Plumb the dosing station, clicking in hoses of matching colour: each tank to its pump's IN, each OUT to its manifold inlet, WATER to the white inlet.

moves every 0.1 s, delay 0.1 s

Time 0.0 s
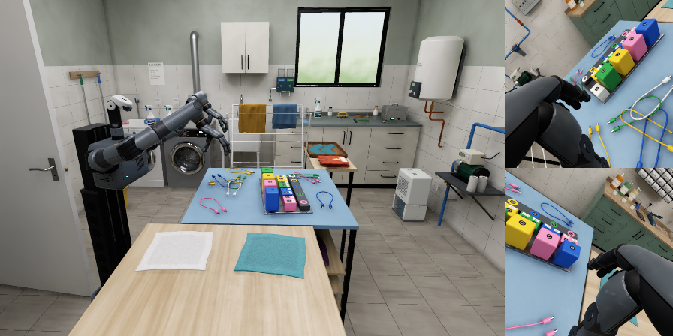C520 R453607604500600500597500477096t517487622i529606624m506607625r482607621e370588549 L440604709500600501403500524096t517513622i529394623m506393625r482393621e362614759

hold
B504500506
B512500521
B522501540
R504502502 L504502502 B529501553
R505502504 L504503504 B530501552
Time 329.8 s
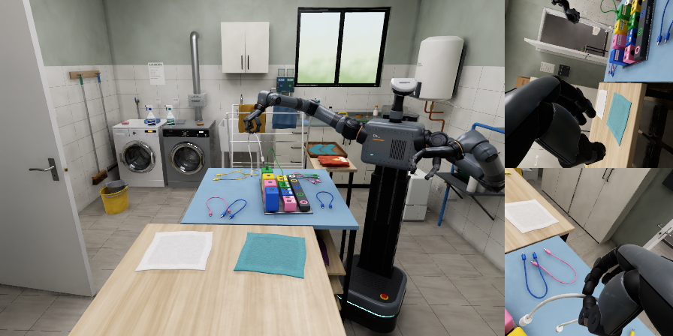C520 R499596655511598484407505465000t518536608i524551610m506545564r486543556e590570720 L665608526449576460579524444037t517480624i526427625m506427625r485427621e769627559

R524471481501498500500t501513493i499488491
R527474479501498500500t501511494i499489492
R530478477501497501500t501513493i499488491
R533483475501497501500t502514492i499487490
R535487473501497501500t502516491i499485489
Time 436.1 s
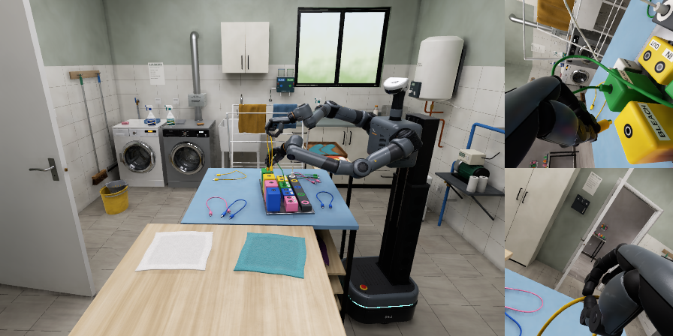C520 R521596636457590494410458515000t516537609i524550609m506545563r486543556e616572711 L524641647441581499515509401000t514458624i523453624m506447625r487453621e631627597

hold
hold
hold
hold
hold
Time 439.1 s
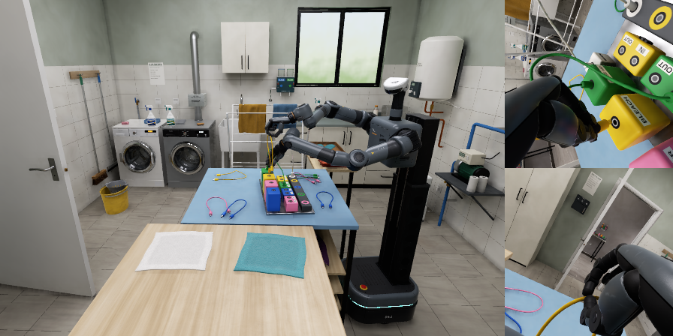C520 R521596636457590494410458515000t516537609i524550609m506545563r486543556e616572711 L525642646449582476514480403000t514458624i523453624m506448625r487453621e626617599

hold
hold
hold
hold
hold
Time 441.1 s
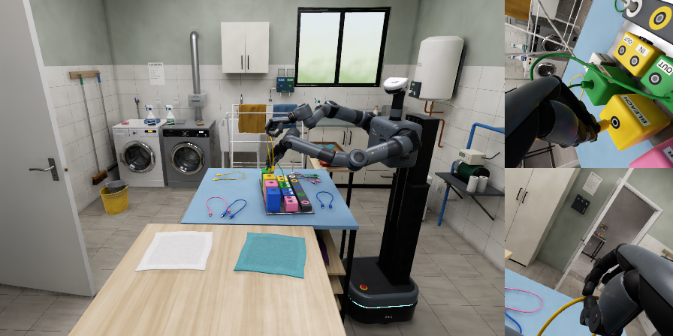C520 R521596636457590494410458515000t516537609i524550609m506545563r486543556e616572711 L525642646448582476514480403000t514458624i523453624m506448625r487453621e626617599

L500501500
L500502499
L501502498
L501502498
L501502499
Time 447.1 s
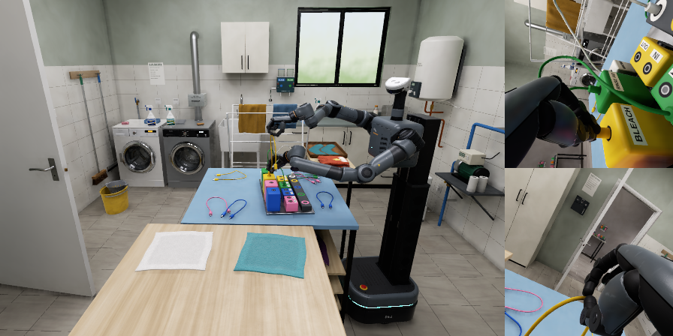C520 R523595636456590494411458515000t516537609i524550609m506545563r486543556e616572711 L526650647438578507513519403000t513457624i523454623m506447626r487453621e635635596

hold
hold
hold
hold
hold
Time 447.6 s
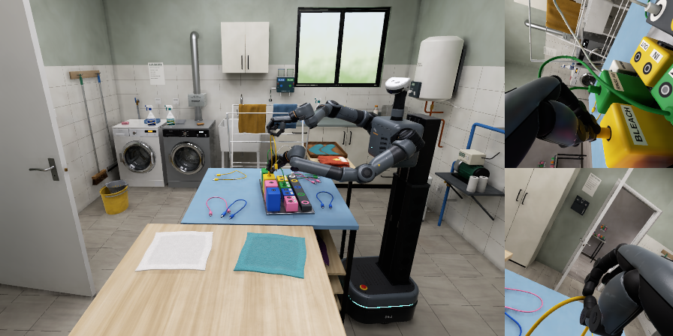C520 R523595636456590494411458515000t516537609i524550609m506545563r486543556e616572711 L526650647438578507513519403000t513457624i523454623m506447626r487453621e635635596

hold
hold
hold
L495517498499500498500t507472488r500499500
L497510499500500500500t506482493i500504498m500505497r500494500e503507502
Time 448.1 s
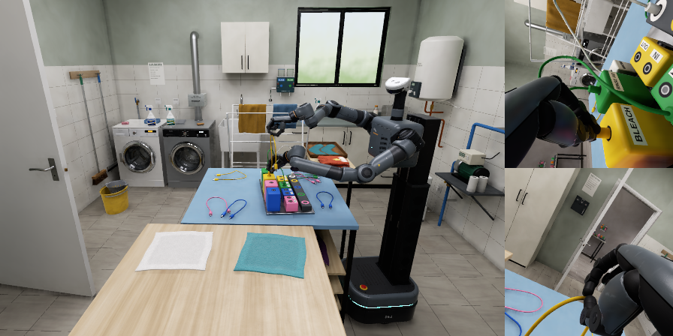C520 R523595636456590494411458515000t516537609i524550609m506545563r486543556e616572711 L526650647438578507513519403000t513457624i523454623m506446626r487453621e635635596

L498503500t504502498i501489501m500494498r499486500
L500497501t504516500i502481502m500487499r498483500
L500496502t504519500i502479501m500486499r499488500
L501496503t502516501i502479501m500488500r499491500
R503499502500499500500 L503497502t500507500i501491500m500494500
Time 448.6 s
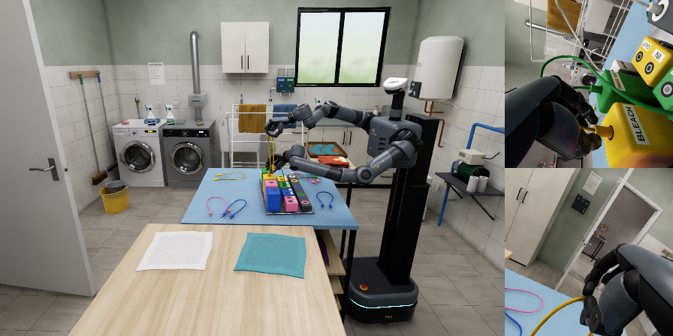C520 R520596635457590494410458515000t516537609i524550609m506545563r486543556e616572711 L526649647438578507513519403020t517471624i525435625m506434624r486436621e636636596

R504499502501497500500 L505498501i500499500m500499500
R505501503501495499500 L511499500m500502500
R507502504502492498500 L517498501
R510501507503489498500 L523496503i500501500
R513499509503487498500 L526496505
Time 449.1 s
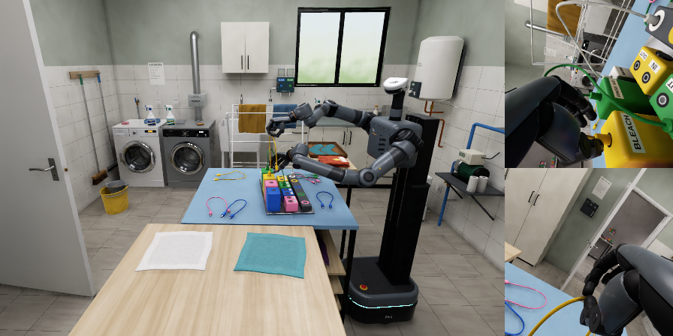C520 R523596637459591493409459507000t516537609i524550609m506545563r486543556e616571716 L530648647438578506514519403027t517475624i525431625m506431624r486432621e638638593

R517500511504484497500 L524498504
R519501512505481496500i500493496e505493533 L522499503
R519501513505479495500e507493533 L531500504
R520501513505478495500t502510495i499492495e508495532 L543499506
R521501514506478495500t502511494i499491494 L551499507500501500500
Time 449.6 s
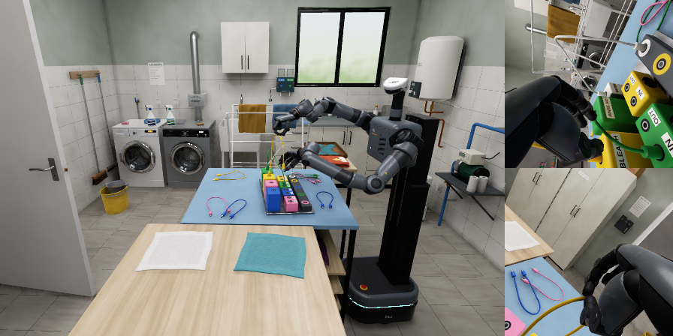C520 R532597643469594488410467471000t516537609i524550609m506545563r486543556e618568733 L547646650438578506514519403027t517475624i525432625m506432624r486432621e647645587

R522501514506477495500t502512493i499490493 L554499507e529518487
R521501513506477495500t503513493i499489492 L555500507e530517489
R520502513506478495500t503514492 L555500508t500502500i500498500m500498500r500497500
R520502514506478496500 L556500510500502499500
R521503514506477496500 L555501511501504499500t500503500i500497500m500497500
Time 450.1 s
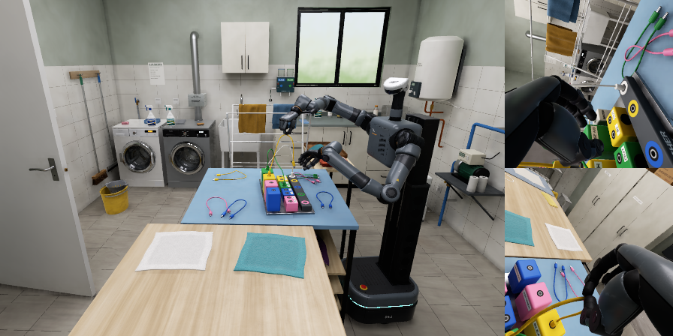C520 R544598651483598488429479433000t516537609i524550609m506545563r486543556e622567746 L576646654437577507513519403028t517476624i526431625m506431624r485430621e663654580

R521503513506478495500 L549503515502507500500t500507500i501493500m500493500r499493500
R520505512506479495500 L540505517503509501500t500507500i501493500m500493500
R518507512506480496500 L528505515503509500500
R517509512505481496500t503514492i499488491 L517505511502508500500
R516511510504484496500 L509503507501505500500m500499500r500499500
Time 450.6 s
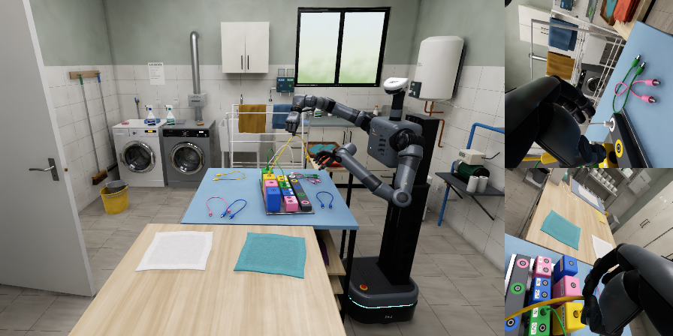C520 R555602658494600494460492409000t516539608i524550610m506545563r486543556e623571752 L598647662438576518500523403044t516483624i526423625m506423625r485423621e677659577

R516513509504487497500e501503504
R515517508503489498500
R513521506503492498500
R510525505502495498500
R507529505501496499500
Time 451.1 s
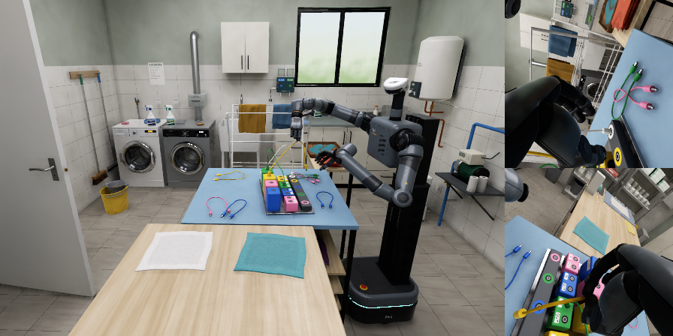C520 R563611662499600499480499402000t516542607i524548608m506545563r486543556e623575755 L599648664439576521497524403045t516484624i526423625m506422625r485422621e678660577

R505531505t504510495
R505532503
R504530502e501507505
R504526502t503501500i500500499m500499503r500499503
R503521502m500499505r500498504
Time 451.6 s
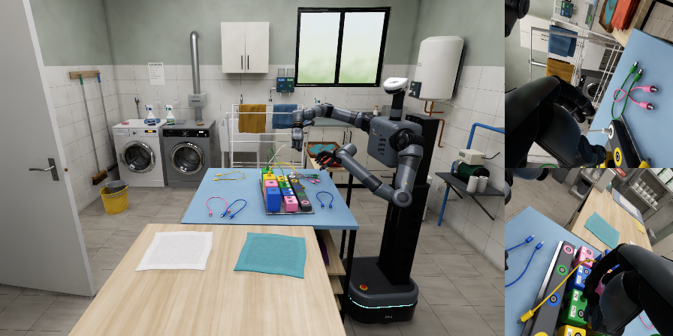C520 R565628664500600500482500402000t514543606i524547608m506545563r486543556e623581759 L599648664439576521497524403045t516484624i526423625m506422625r485422621e678660577

R502518502t504503499i500498498m500499505r500498505
R502513501t504508496i500493495m500501500r500499500
R501508501t503504498i500497498m500500497r500501497
R501504500t502500500i500500499m500500497r500501497
Rt502499500i500501500m500499500r500501500
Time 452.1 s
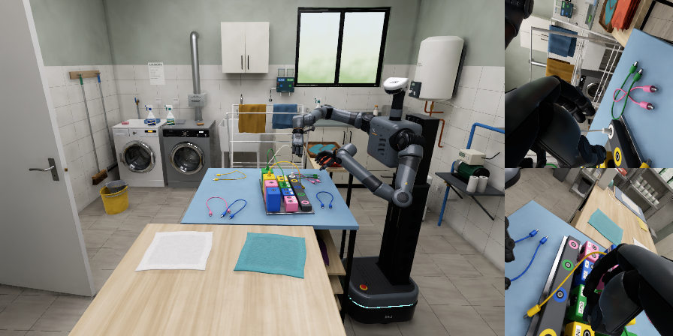C520 R566635665500600500482500402000t515542607i524550608m506544566r487542558e624583760 L599648664439576521497524403045t516484624i526423625m506422625r485422621e678660577

Rm500500502r500499502
R500500500m500500503r500499503
hold
R501499499501503500500t501499500i500501500m500500503r500500503 L501501500
R502498497501509500500t501497500i501504500m500500505r500499504 L502502500
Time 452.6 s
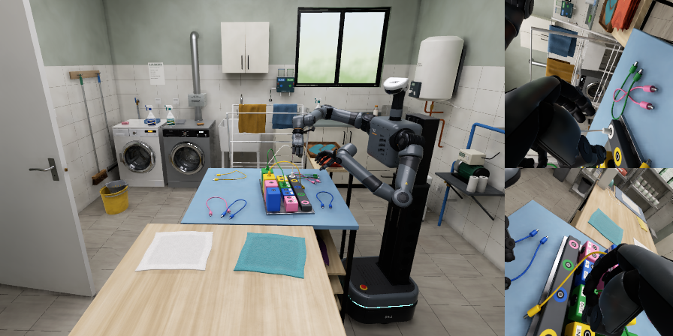C520 R566635665500600500482500402000t516541607i524551608m506544568r487541561e624584760 L599648664439576521497524403045t516484624i526423625m506422625r485422621e678660577

R504497494501517501500t501490501i501511501m500500506r500499505 L504504500
R506496491501523501500t500496501i500505501r500499504 L505505500
R507495489502527501500t500493500i501507500e503483498 L506506501
R506495488502529501500t500497500i500503500m500500501e501483494 L507507501
R506495488502530501500t501492500i501508500 L507508500
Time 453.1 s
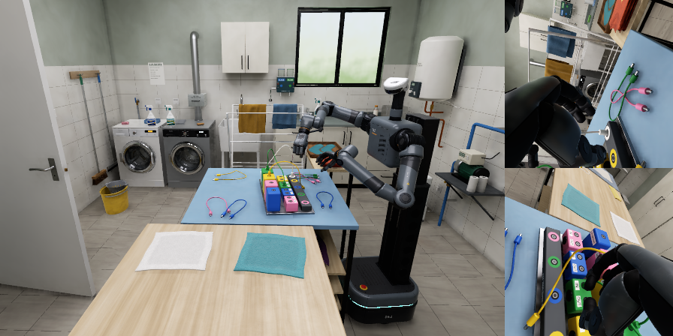C520 R569634661499600504446502416003t516533607i525560609m506544574r487540566e625578760 L602650664439576521497524403045t516484624i526423625m506422625r485422621e680660577

R506496488502531501500t500497500i500503500 L506508500
R505497487502532502500t500493500i500506500 L506507500
R504500487502532502500t500497500i500502500 L506507500
R502502486501531501500t501492500i501507500 L506507500
R500504486501530501500t501493501i501507500e488495465 L505507500
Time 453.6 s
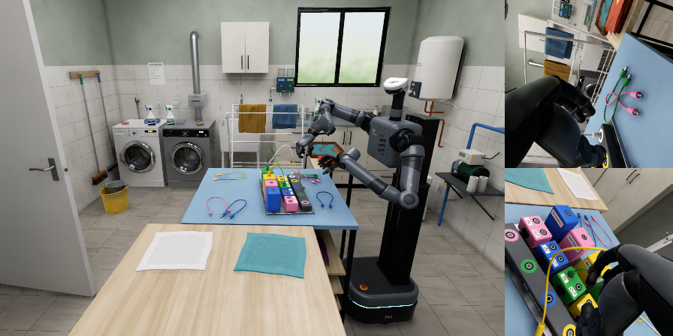C520 R571632655499600508408502460014t517525607i526567609m506544575r487540566e621573751 L605654664439576521497524403045t516484624i526423625m506422625r485422621e686661577

R499507487502528501500t500494500 L504505500
R498509487502527502500 L503503500
R496512486502526501500 L502502500
R494515486502526501500
R493518485502527501500e495508454
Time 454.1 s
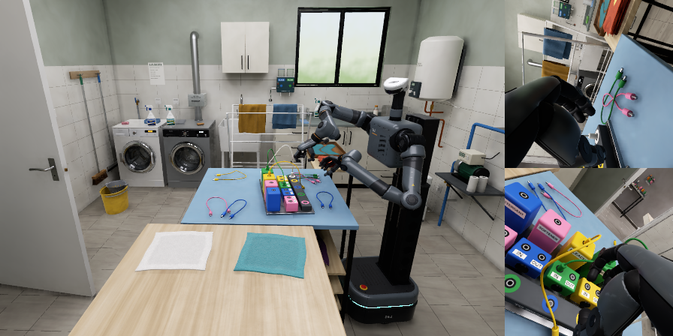C520 R570637647502599511401500512024t517519607i526574609m506544575r487540566e616573731 L607657664439576521497524403045t516484624i526423625m506422625r485422621e689662576

R492520484502528501500
R492521485502526501500
R493523488502523501500
R494525492502518501500
R495526496501513501500
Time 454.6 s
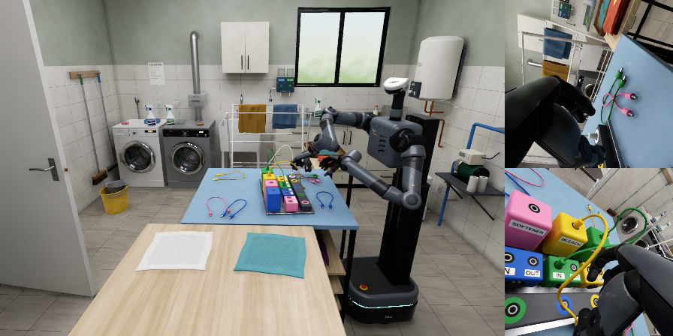C520 R567647640506599513415498553024t517519607i526574609m506544575r487540566e615582707 L607657664439576521497524403045t516484624i526423625m506422625r485422621e689662576

R496528500500507501500
R496529502500503501500
R497528503e500514495
R499525503e500510499
R500518503e500506499
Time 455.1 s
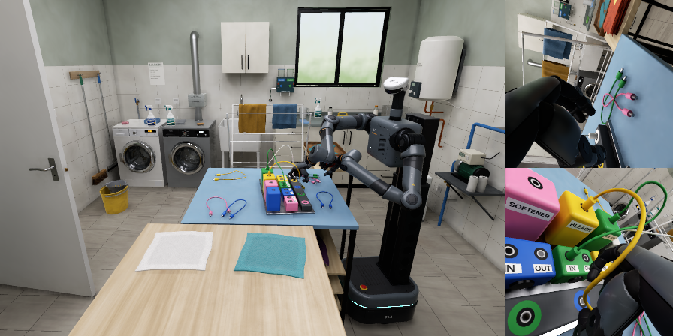C520 R564664640506599514423496564024t517519607i526574609m506544575r487540566e616592699 L607656664439576521497524403045t516484624i526423625m506422625r485422621e689661576

R501511502e499505501
R501504500
hold
hold
hold
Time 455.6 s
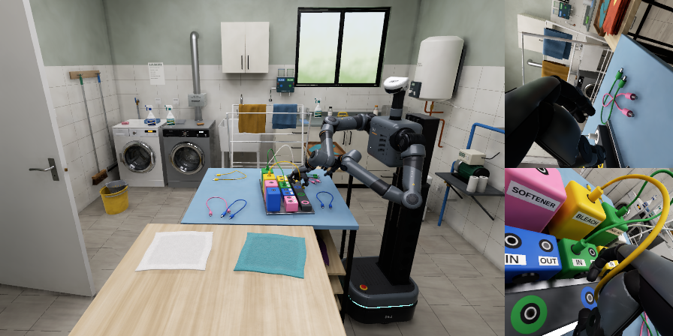C520 R565668641506599514423496564024t517519607i526574609m506544575r487540566e616594699 L607657664439576521497524403045t516484624i526423625m506422625r485422621e689661576

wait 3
L500499499
hold
L500500500
hold
R500500501
Rt500505500i499495500
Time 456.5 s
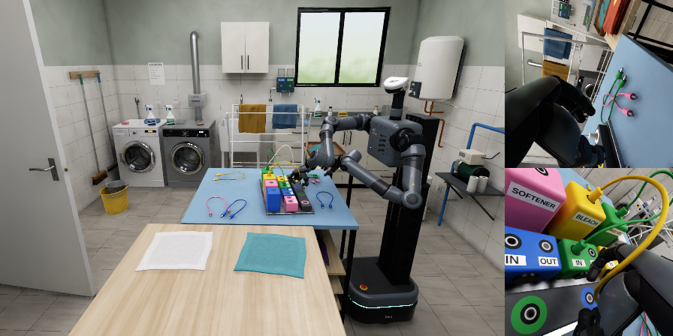C520 R565668641506599514423496564024t517519607i526574609m506544575r487540566e616594699 L607657664439576521497524403045t516484624i526423625m506422625r485422621e689661576

hold
Ri499495500
Rt500502500i499495500
Ri499495500
Rt500502500i500495500
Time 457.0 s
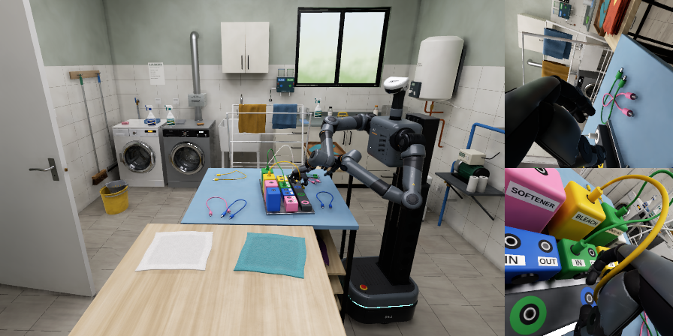C520 R565668641506599514423496564015t517524608i526567609m506544575r487540566e616594699 L607657664439576521497524403045t516484624i526423625m506422625r485422621e689661576

Rt500503500i500495500
Rt500504500i500495500
Rt500504500i500495500
Rt500504500i500495500
Rt500503500i500495500
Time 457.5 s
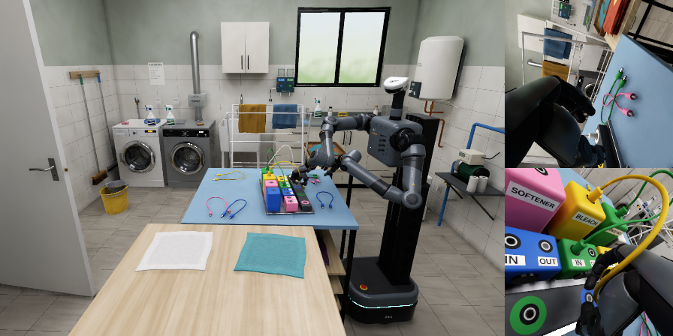C520 R565668641506599514423496564007t517528608i525559609m506544575r487540566e616594699 L607657664439576521497524403045t516484624i526423625m506422625r485422621e689661576

Rt500503500i500495500
Rt500503500i500495500
Rt500504500i500495500
Rt500505500
Rt500505500
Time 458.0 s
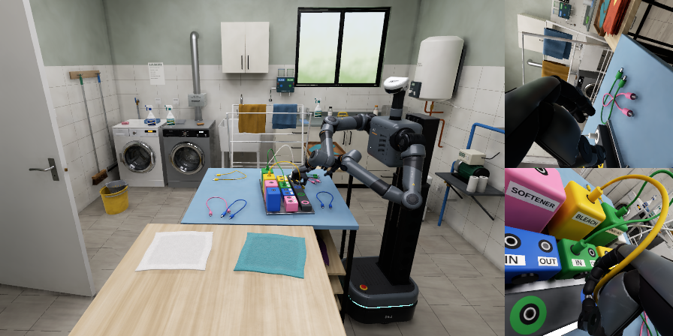C520 R565668641506599514423496564000t517533608i524552609m506544575r487540566e616594699 L607657664439576521497524403045t516484624i526423625m506422625r485422621e689661576

Rt500505500i500498499
Rt500505500i500496499
R500499500t500505500
R500498500t500505499
R501496501t500506499i500497498
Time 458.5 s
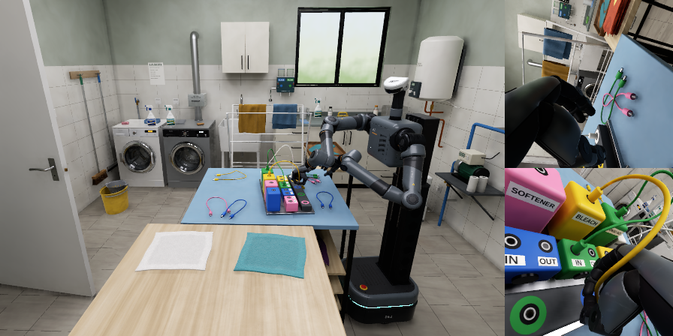C520 R565668641506599514423496564000t517538609i524549610m506544575r487540566e616594699 L607657664439576521497524403045t516484624i526423625m506422625r485422621e689661576

R502493503t501506499
R503490504t501506499
R503487504t501503498i500497498
R504485505499501500500t502508495i500492494m500500498r500500499
R506483507t503513492i499487491m500500497r500500497
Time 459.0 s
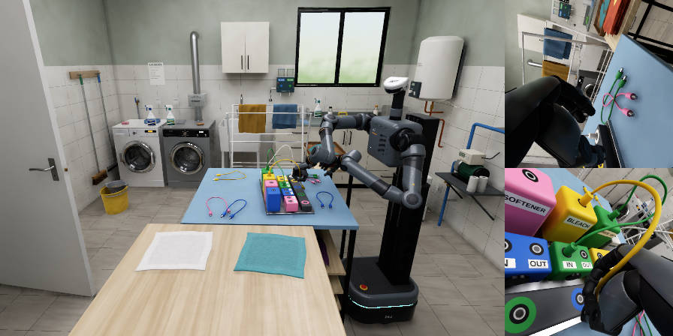C520 R566663642506599513423496564000t516540609i524550610m506544575r487540566e615591702 L607657664439576521497524403045t516484624i526423625m506422625r485422621e689661576

R507482509499502501500t504517490i499484488m500500497
R508483510498503502500t504516490m500500497r500500497 L500499500
R509484511497504502500m500500497r500500497e499487518 L499498500
R509485513496504502500m500500497r500500497e499487519 L498496500
R510487514495505503500t505514492m500500497r500500497e499490521 L498495500
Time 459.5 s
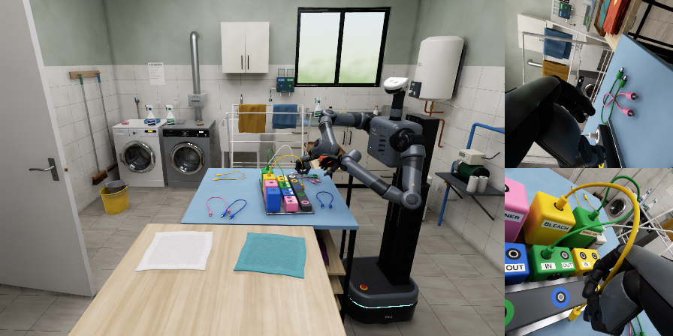C520 R570654647503600509427496568000t515543607i524547608m506544570r487540562e613585710 L606656664439576521497524403045t516484624i526423625m506422625r485422621e689661576

R511489514494507503500m500500497r500500497e500491524 L498495500
R511491514493507503500m500500497 L498495500
R510493513494507503500m500500497r500501498 L497495500
R509495512495506503500m500500497 L497495500
R507496509496505502500m500501498r500501499 L498495500
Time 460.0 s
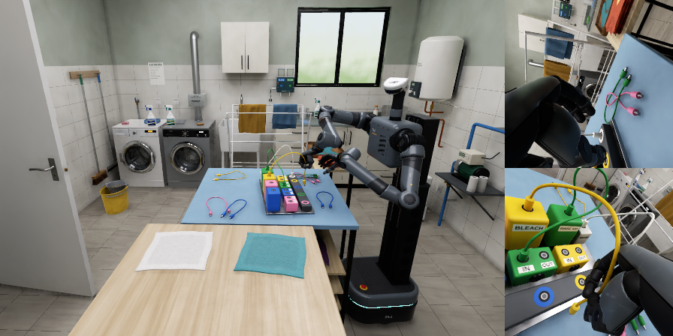C520 R575649654497600497436501576000t514543607i524547608m506544566r487541558e613581723 L605653664439576521497524403045t516484624i526423625m506422625r485422621e686661576

R506497507497504502500m500501498r500501499 L498496500
R504498505498502501500r500501499
R502498503499501501500r500501499 L499498500
L500499500
R501500500r500501500
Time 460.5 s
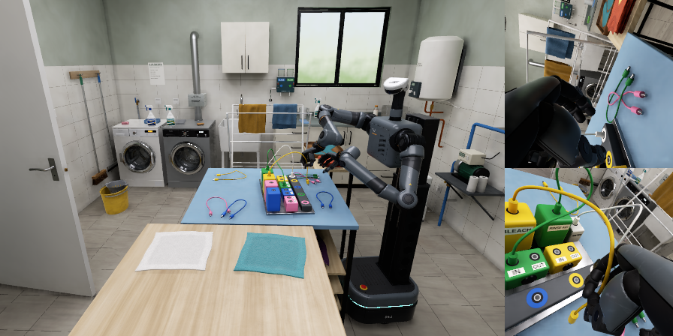C520 R577647657494599492439502580000t514543607i524547608m506545563r486542556e614580729 L604652664439576521497524403045t516484624i526423625m506422625r485422621e684661577

Rt506514492
hold
hold
hold
hold
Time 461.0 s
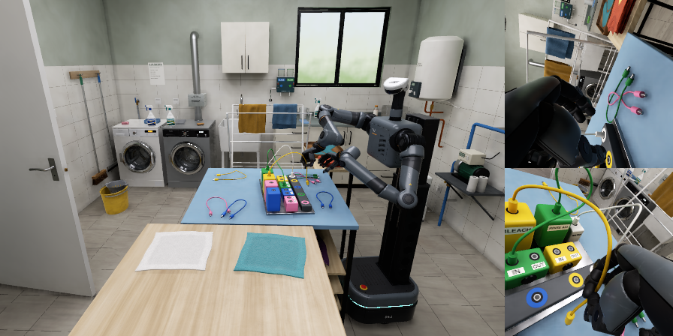C520 R577647657494600492439502580000t514543607i524547608m506545563r486543557e614580728 L604652664439576521497524403045t516484624i526423625m506422625r485422621e684661577

hold
hold
hold
hold
hold
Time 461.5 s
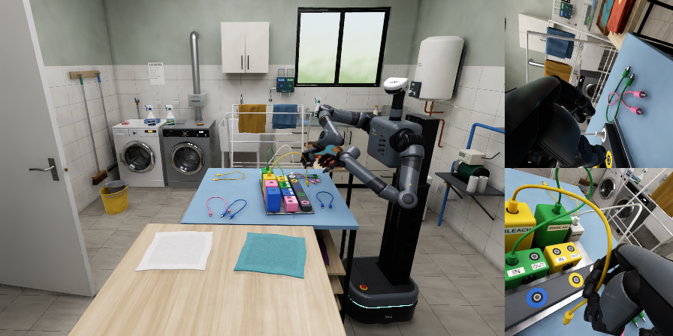C520 R577647657494600492439502580000t514543607i524547608m506545563r486543557e614580728 L604652664439576521497524403045t516484624i526423625m506422625r485422621e684661577

hold
hold
hold
hold
hold
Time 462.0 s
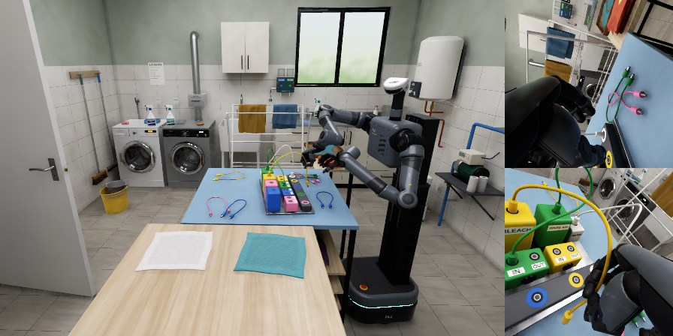C520 R577647657494600492439502579000t514543607i524547608m506545563r486543557e614580728 L604652664439576521497524403045t516484624i526423625m506422625r485422621e684661577

hold
hold
hold
hold
hold
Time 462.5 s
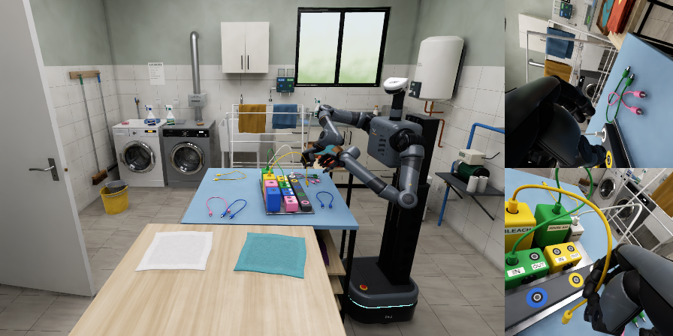C520 R577647657494600492439502579000t514543607i524547608m506545563r486543557e614580728 L604652664439576521497524403045t516484624i526423625m506422625r485422621e684661577

hold
hold
hold
hold
hold
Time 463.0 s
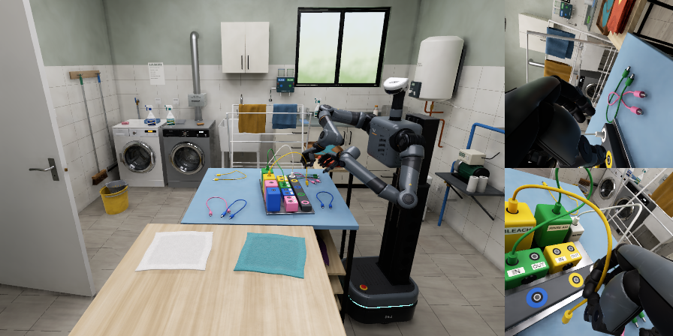C520 R577647657494600492439502579000t514543607i524547608m506545563r486543557e614580728 L604652664439576521497524403045t516484624i526423625m506422625r485422621e684661577

hold
hold
hold
hold
hold
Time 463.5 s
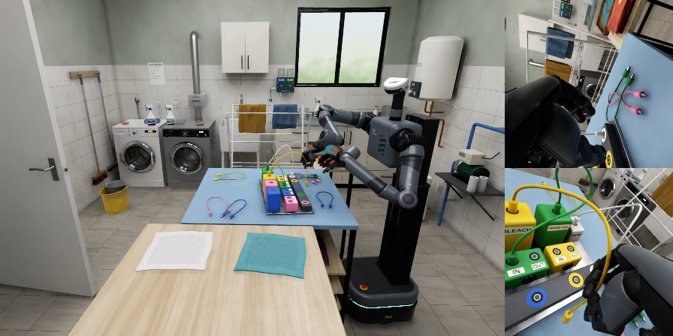C520 R577647657494600492439502579000t514543607i524547608m506545563r486543557e614580728 L604652664439576521497524403045t516484624i526423625m506422625r485422621e684661577

hold
hold
hold
hold
hold
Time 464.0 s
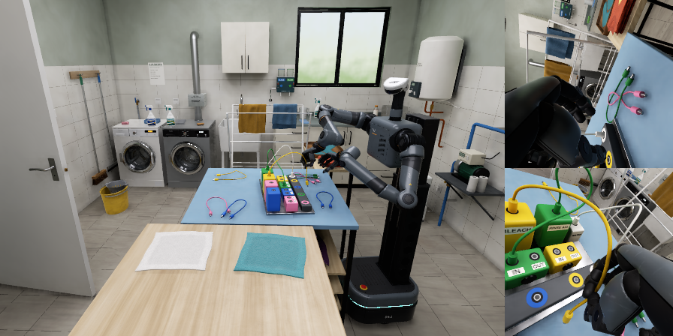C520 R577647657494600492439502579000t514543607i524547608m506545563r486543557e614580728 L604652664439576521497524403045t516484624i526423625m506422625r485422621e684661577

hold
hold
hold
hold
hold
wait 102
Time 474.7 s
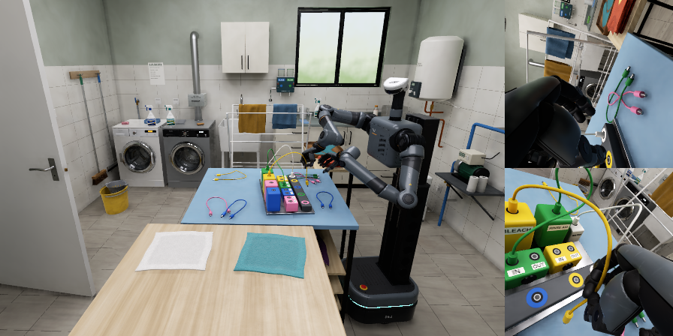C520 R577647657494600492439502579000t514543607i524547608m506545563r486543557e614580728 L604652664439576521497524403045t516484624i526423625m506422625r485422621e684661577

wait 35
L489511499500493503500
L477522499499485506500
L473526499499482507500
L473525499499482507500
L474522497499485505500
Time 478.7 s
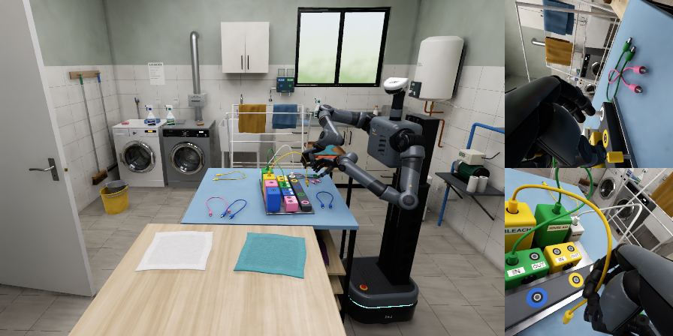C520 R577647657494600492439502580000t514543607i524547608m506545563r486543557e614580728 L595660663430571506515523404045t516484624i526423625m506422625r485422621e688664581

L475518496500489504500t500497500i500503500m500503500r500503500
L477512493500494503500t501496500i500502500m500501500e495502505
L479507492t501489498i500506499m500503499r501506500e489497497
L483503492t500496500i500504500m500504500
L488500495t500497500i500504500m500505500r500505500
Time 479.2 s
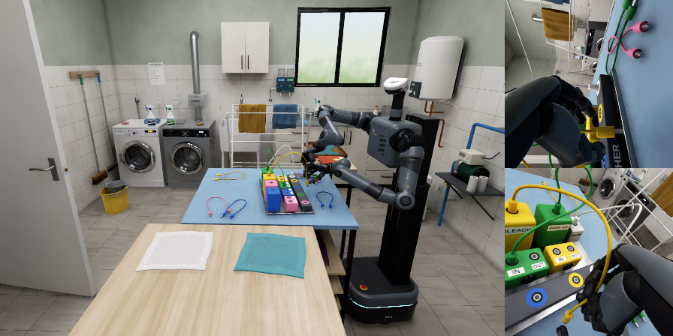C520 R577647657494600492439502579000t514543607i524547608m506545563r486543557e614580728 L582667659426567496527524407034t517477623i526427624m506425624r485427621e687666586

L495499498t500500501i500503501
Lt500499500i500501500m500501500
Lt501488497i499507498m500503499
L500500500t500498500i500502500m500501500
Lt500491498i499506499m500503499
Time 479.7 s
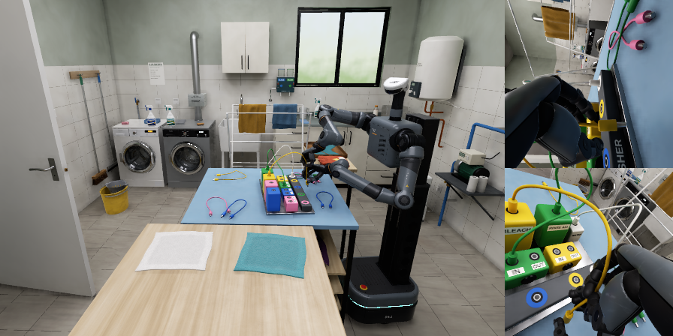C520 R577647657494600492439502579000t514543607i524547608m506545563r486543557e614580728 L580667658426567496527524407023t517471622i525433624m506430624r485431621e685666586

L500500500t499506502i500497501m500500501
hold
Lm500500501
hold
hold
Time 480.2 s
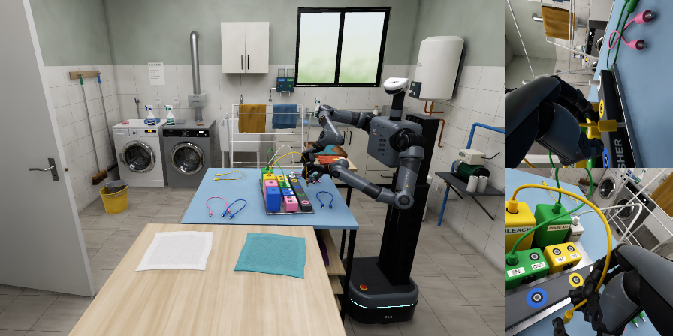C520 R577647657494600492439502579000t514543607i524547608m506545563r486543557e614580728 L580667658426567496527524407027t517475624i525431625m506431625r485431621e685666586

hold
hold
L500501501t500499500i500501500m500501500r500501500
L500502501t500495500i500503500m500503500r500504500
Lt500493500i500505500m500505500r501506500
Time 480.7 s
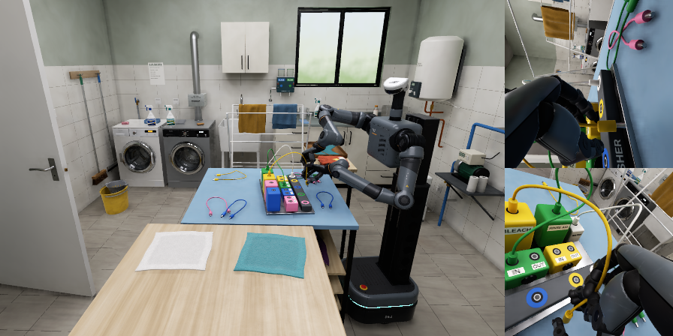C520 R577647657494600492439502579000t514543607i524547608m506545563r486543557e614580728 L580668658426567496527524407027t517475624i525431625m506432625r485431621e685666586

Lt500494500i500505500m500505500r501506500
Lt500494500i500505500m500506500r501506500
Lt500494500i500505500m500506500r501506500
Lt500495500i500505500m500506500r501506500
Lt500494500i499505500m500506500r501506499
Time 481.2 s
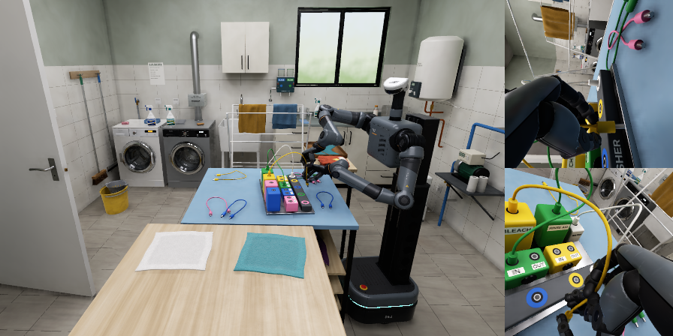C520 R577647657494600492439502579000t514543607i524547608m506545563r486543557e614580728 L580668658426567496527524407009t517466624i525439625m506440625r486441621e685666586

Lt500494500i499506500m500506500r501506499
Lt500494500i499506500m500506500r500505500
Lt500493499i499507499m500506499r500505500
Lt501492499i500501499m500506499r500505500
Lt501492498i500506498m500502499r500504500
